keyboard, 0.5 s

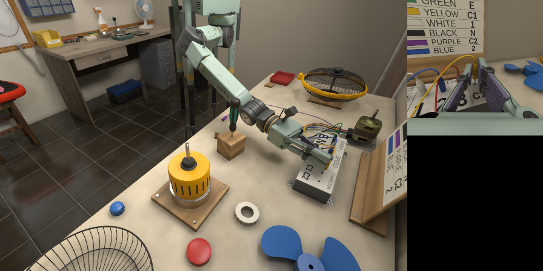R 304 372 384, 59 8 -80, -80 -1 -60, 11. Base. Camera 463, -1 61 79, 100 1 0

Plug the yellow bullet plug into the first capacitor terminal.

> f24 j1 x11
